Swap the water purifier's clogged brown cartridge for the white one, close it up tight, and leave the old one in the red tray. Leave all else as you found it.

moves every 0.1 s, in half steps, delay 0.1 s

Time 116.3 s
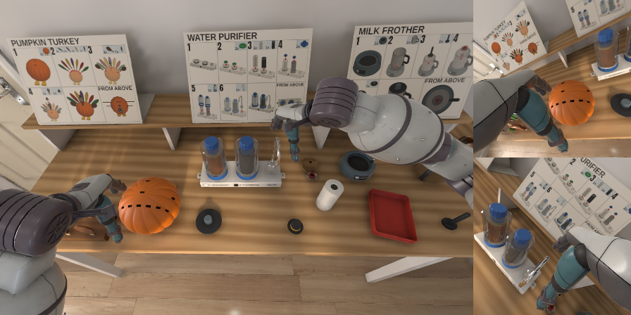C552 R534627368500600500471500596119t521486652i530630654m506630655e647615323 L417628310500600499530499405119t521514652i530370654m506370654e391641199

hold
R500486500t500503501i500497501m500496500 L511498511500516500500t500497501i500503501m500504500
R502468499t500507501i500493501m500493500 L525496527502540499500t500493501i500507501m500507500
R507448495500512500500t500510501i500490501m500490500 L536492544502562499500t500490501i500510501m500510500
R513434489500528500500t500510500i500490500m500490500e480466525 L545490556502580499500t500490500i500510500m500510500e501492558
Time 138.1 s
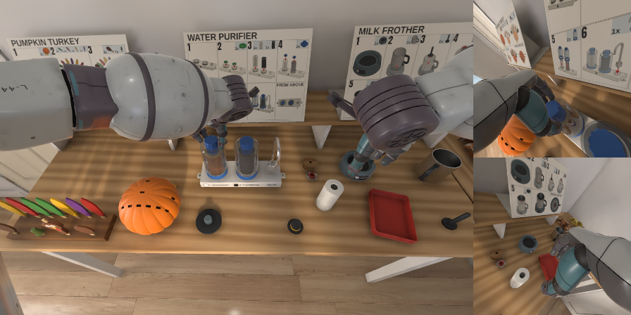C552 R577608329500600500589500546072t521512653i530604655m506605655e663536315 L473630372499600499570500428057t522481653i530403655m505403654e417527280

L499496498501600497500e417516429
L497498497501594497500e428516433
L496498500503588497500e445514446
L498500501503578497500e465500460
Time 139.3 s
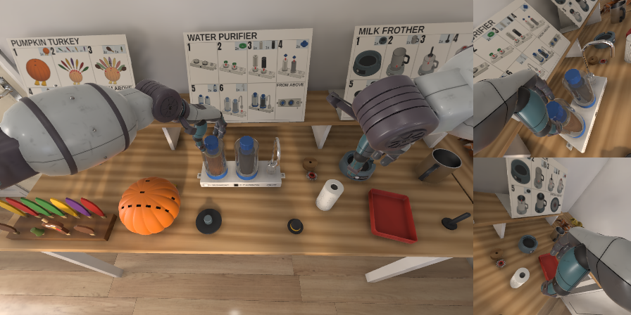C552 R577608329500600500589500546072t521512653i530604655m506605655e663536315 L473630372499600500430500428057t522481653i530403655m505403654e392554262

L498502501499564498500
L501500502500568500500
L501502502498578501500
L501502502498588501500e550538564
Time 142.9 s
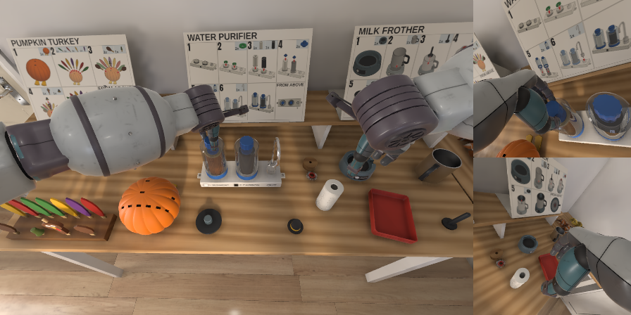C552 R577608329500600500589500546072t521512653i530604655m506605655e663536315 L473630372501600500554499416036t522471653i530413655m506416654e402548274

L502498499499400503500
L502498499499400503500e578500571
L502498499496400501500
L504500500496400501500e588486563
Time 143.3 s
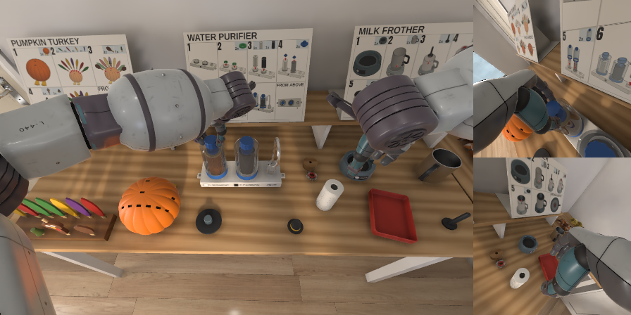C552 R577608329500600500589500546072t521512653i530604655m506605655e663536315 L473630372502600501597499475037t522471653i530413655m506416654e417549288

Re500500500 L503500501496400501500e600446554
L502500499497400503500e601442545
L502500499496406501500t502476494i499518496m500508498e589456537
L503500501498436501500t500492498i500506499m500503499e557474521
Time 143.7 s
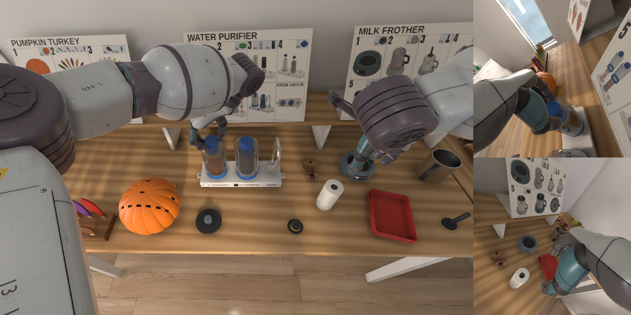C552 R577608329500600500589500546072t521512653i530604655m506605655e663536315 L473629372501600501589499546037t523471653i530413655m506416654e437538297

L502500499498470501500t499500500i500500499m500499500
L500500500498490501500t500501500i500500499
Lt500501500m500499500
L502500499i500499501
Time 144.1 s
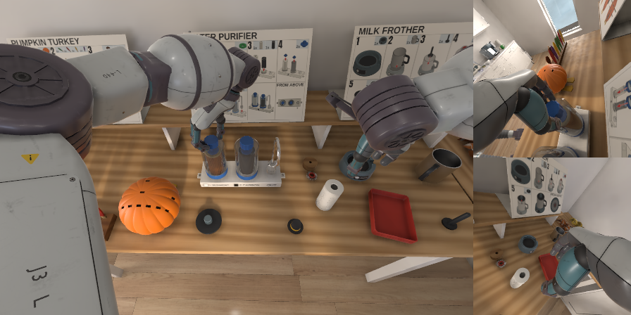C552 R577608329500600500589500546072t521512653i530604655m506605655e663536315 L473629372500600500582500558040t522474654i530411654m505414654e440538298

Lt500502500i500497501m500497500
Lt500506500i499494500m501492500
Lt500508500i499491500m501490500
L500500500500506500500t500505500i500495500m500493500
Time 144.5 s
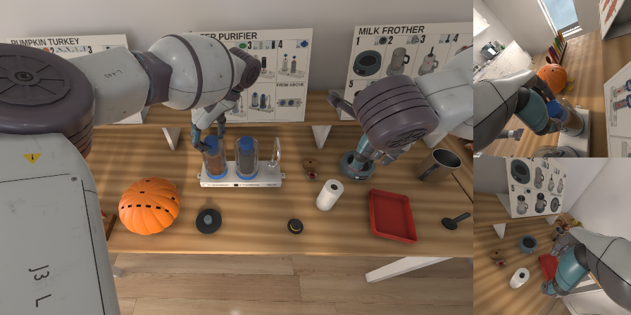C552 R577608329500600500589500546072t521512653i530604655m506605655e663536315 L473629372500600500582500558053t522479653i530404655m506406655e440538299

L500500500500540500500i500499500
L500500500500580500500i500502500e470466473
L501498497502598499500
L500496496503600501500e446462454
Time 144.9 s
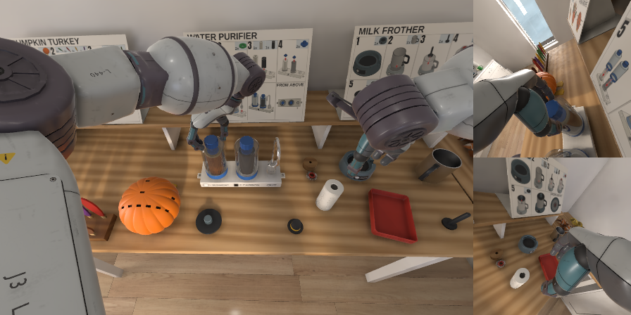C552 R577608330500600500589500546072t521512653i530604655m506605655e663536315 L473630373500600499599500512057t522481653i530404655m506403655e434532294

L499498498503600501500t500499500e440466448
L500498500502600499500
L499500498502600499500e420488436
L499498498502602499500e419496433
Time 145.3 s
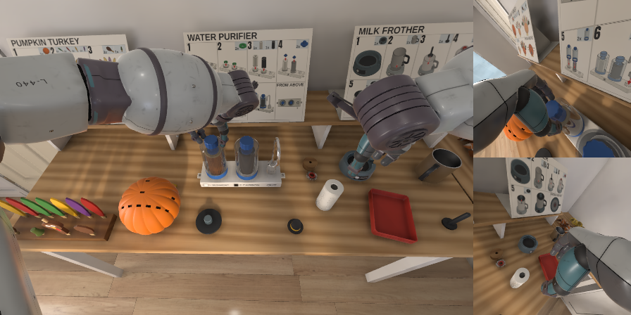C552 R577608329500600500589500546072t521512653i530604655m506605655e663536315 L473630372499600499581500441056t522480653i530404655m506403655e421527282

L499498498501602497500e415506428
L497498497501600497500e417518429
L497498497503592497500e428518433
L497500499503586497500e448512447
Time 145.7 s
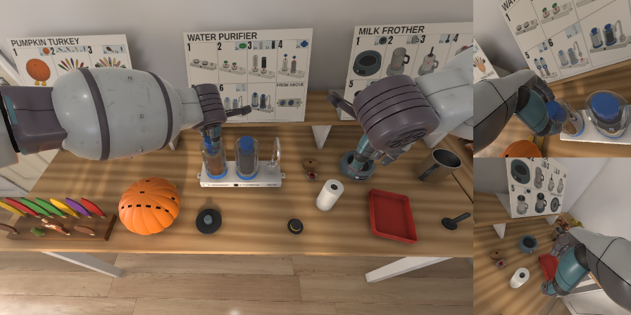C552 R577608329500600500589500546072t521512653i530604655m506605655e663536315 L473630372498600499521499402056t522480653i530404655m506403655e405529269

L498500501503576497500e469500463
L499498503501562497500
L499496503501554497500
L498500501501552497500
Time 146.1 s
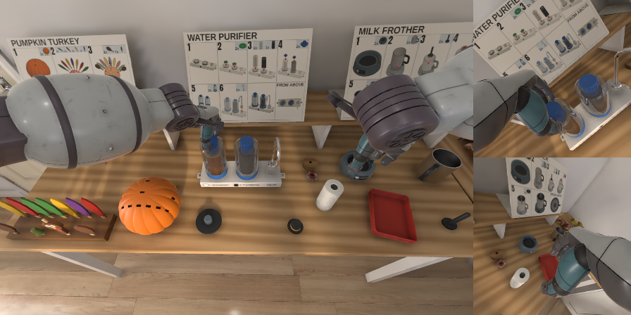C552 R577608329500600500589500546072t521512653i530604655m506605655e663536315 L473629372498600500476499403056t522480653i530404655m506403655e401529264

L497498503501550497500e462576489
L497500503499550498500e457608493
Re500500500 L494502500499550498500e464614496
L496500501499552498500e477606502
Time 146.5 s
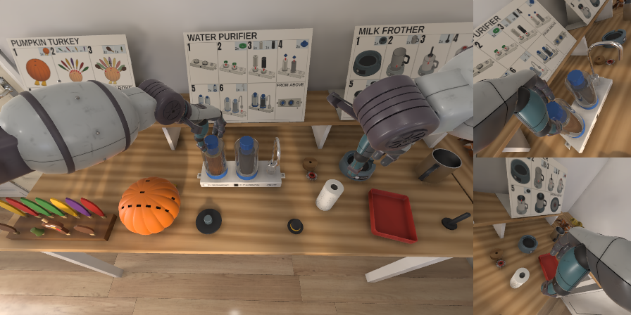C552 R577608329500600500589500546072t521512653i530604655m506605655e663537315 L473629372499600500441499419056t522480653i530404655m506403655e395543262

L496500501499558498500
L498502501499564498500
L501502502498568501500
L501504502498578501500
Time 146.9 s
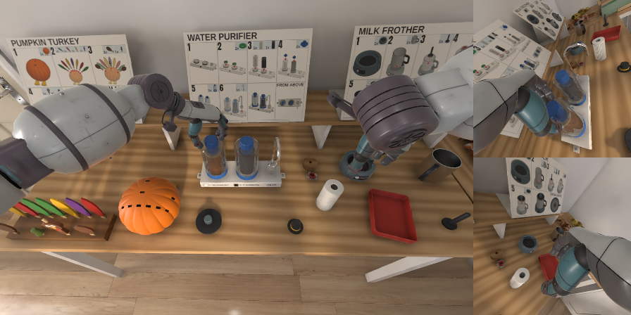C552 R577608329500600500589500546072t521512653i530604655m506605655e663536315 L473629372500600501412500453056t522480653i530404655m506403655e392562264

L501502502498590501500e553538567
L501502502498596501500
L503500503498600501500e581512583
L503504503497600503500
